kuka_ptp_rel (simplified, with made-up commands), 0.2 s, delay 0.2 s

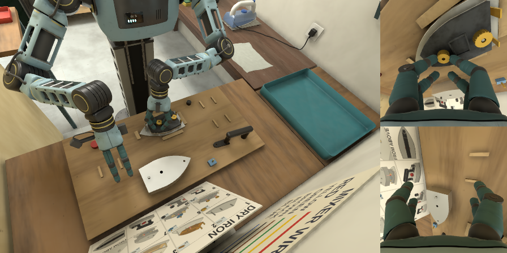R joints 31 45 -28 112 -140 92 34, 534 -270 934, 43 -3 -90, -90 -2 -43, 112, tips 19 -64 131, 19 64 131, -19 64 131, -19 -64 131. L joints 55 8 -77 98 -138 90 140, 418 -83 871, 25 -14 -96, 51 86 0, 19, tips 19 18 131, 19 -18 131, -19 -16 131, -19 17 130. Torso joints 709. Base. Camera 803 -249 1507, -42 36 -83, 49 86 13

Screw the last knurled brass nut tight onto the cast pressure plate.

R: PTP_REL {A1 -0.04, A2 0.04, A3 0.03, A4 0.05, A5 0.02, A6 -0.01, A7 0.01}
R: GRIP(111.4)
L: PTP_REL {A1 2.48, A2 0.23, A3 -0.70, A4 -3.61, A5 10.22, A6 -2.21, A7 -27.94}
L: GRIP(2.3)
L: SET_index({index_x 0.0, index_y 1.8, index_z -0.5})
